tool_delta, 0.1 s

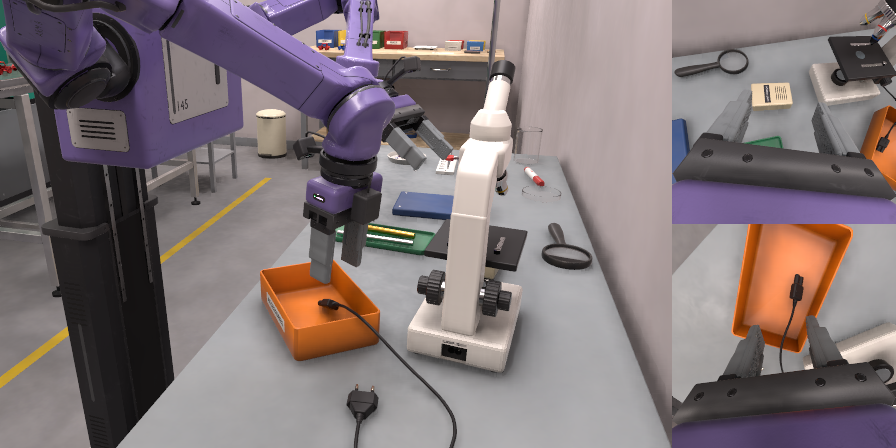R 2 320 679, -9 99 10, 65 -1 76, 53. L 164 242 951, 61 58 -54, -67 0 -75, 75. Base. Camera 1226, 0 36 93, 100 0 0

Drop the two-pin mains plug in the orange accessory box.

R468475499507496442504 L500501501500500500500 B500500500
